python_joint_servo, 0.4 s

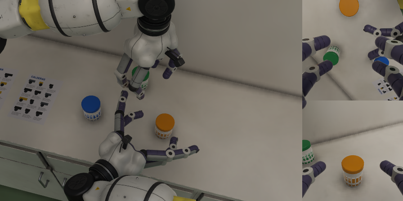R joints 114 -12 -107 109 37 -101 -148, 666 209 163, 98 6 -21, 6 -100 0, 202, tips 30 -146 221, 29 152 214, -29 75 235, -29 -75 235. L joints 123 35 -99 82 -65 105 -135, 717 309 278, 0 1 -100, -100 5 1, 90, tips 29 57 235, 29 -58 234, -29 -58 234, -29 58 235. Torso joints 523. Camera 263 -55 1110, 41 31 -86, 68 -73 6
right.servo_j([1.990, -0.210, -1.864, 1.906, 0.652, -1.772, -2.590])
right.gripper.move(0.202)
right.move_thumb(0.030, -0.146, 0.221)
right.move_index(0.029, 0.152, 0.214)
right.move_middle(-0.029, 0.075, 0.235)
right.move_ring(-0.029, -0.075, 0.235)
left.servo_j([2.152, 0.616, -1.722, 1.433, -1.128, 1.825, -2.357])
left.gripper.move(0.090)
left.move_thumb(0.029, 0.057, 0.235)
left.move_index(0.029, -0.058, 0.234)
left.move_middle(-0.029, -0.058, 0.234)
left.move_ring(-0.029, 0.058, 0.235)
torso.move(0.523)

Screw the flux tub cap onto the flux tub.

right.servo_j([2.048, -0.219, -1.851, 1.913, 0.712, -1.769, -2.574])
right.move_index(0.029, 0.158, 0.210)
left.gripper.move(0.089)
left.move_thumb(0.030, 0.057, 0.235)
